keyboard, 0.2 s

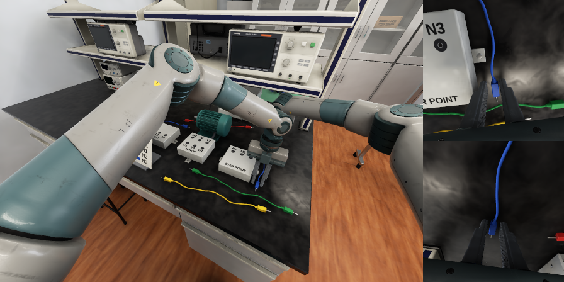R 344 525 692, 20 88 42, -90 0 43, 23. L 184 528 374, -8 99 -15, 90 1 -43, 23. Base. Camera 547, 0 65 76, 100 0 0

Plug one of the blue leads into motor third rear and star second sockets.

R> d1 x23 L> a1 x23
